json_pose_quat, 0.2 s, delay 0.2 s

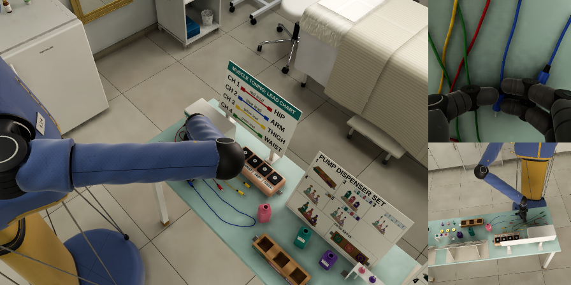R 636 -7 825, -1 2 -100, -86 -51 0, 1, tips 0 -13 158, 15 11 159, -15 12 160. Base. Camera 344 -920 2337, 24 55 -80, 92 -39 0
{"arm": {"position": [0.636, -0.007, 0.825], "rotation": [0.008, -0.868, 0.497, 0.010], "gripper": 0.001, "thumb": [0.000, -0.013, 0.158], "index": [0.015, 0.011, 0.159], "middle": [-0.015, 0.012, 0.160]}, "base": [0.000, 0.000, 0.000]}

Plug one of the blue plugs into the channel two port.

{"arm": {"position": [0.636, 0.000, 0.862], "rotation": [0.017, -0.836, 0.548, 0.020], "gripper": 0.000, "thumb": [0.000, 0.004, 0.147], "index": [0.015, -0.003, 0.152], "middle": [-0.015, -0.002, 0.151]}}
